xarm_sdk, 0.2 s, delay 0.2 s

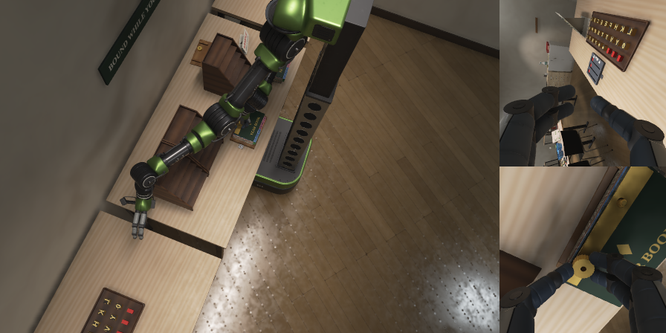R 190 262 87, -1 0 -100, -84 -54 1, 17, tips 0 -18 145, 12 16 146, -12 15 146. L 359 924 300, -19 91 -37, 13 -35 -93, 18, tips 0 18 146, 12 -17 147, -12 -17 147. Base. Camera -12 1059 1723, 5 -35 -94, -94 -33 7
right.set_servo_cartesian([189.8, 262.0, 86.7, 179.3, 0.4, -57.1])
right.set_gripper_position(113)
right.move_thumb(0.0, -18.1, 145.1)
right.move_index(11.5, 16.1, 146.0)
right.move_middle(-11.5, 15.4, 145.9)
left.set_servo_cartesian([358.8, 923.7, 300.2, -111.9, -3.0, 13.1])
left.set_gripper_position(120)
left.move_thumb(0.0, 17.8, 145.8)
left.move_index(11.5, -17.0, 146.9)
left.move_middle(-11.5, -17.2, 146.7)
base.move(0.0, 0.0, 0.0)

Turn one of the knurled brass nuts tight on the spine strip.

right.set_servo_cartesian([189.9, 261.2, 87.0, 179.9, 0.2, -118.7])
right.set_gripper_position(12)
right.move_thumb(0.0, -6.9, 141.1)
right.move_index(11.5, 8.4, 144.0)
right.move_middle(-11.5, 8.4, 143.9)
left.set_servo_cartesian([358.5, 923.6, 300.3, -111.9, -3.0, 13.1])
left.set_gripper_position(119)
left.move_thumb(0.0, 17.9, 146.0)
left.move_index(11.5, -17.4, 146.5)
left.move_middle(-11.5, -17.1, 146.7)
base.move(-0.1, -0.1, 0.0)
